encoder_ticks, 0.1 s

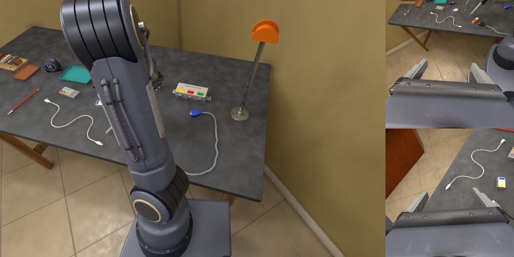R joints 19 11 -61 116 60 69 45, 300 -464 113, 70 30 -65, 34 -94 -7, 110. L joints -35 -6 -9 116 20 49 101, 345 23 299, 23 -69 -68, -97 -7 -25, 110. Torso joints 465. Camera -24 -73 648, 4 -57 -82, -100 -7 0
2267,2171,1359,3370,2732,2828,2563,110,1649,1978,1942,3363,2281,2603,3195,110,465

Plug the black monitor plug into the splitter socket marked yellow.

2156,2200,1220,3435,2780,2780,2570,110,1649,1978,1942,3363,2281,2603,3194,110,466
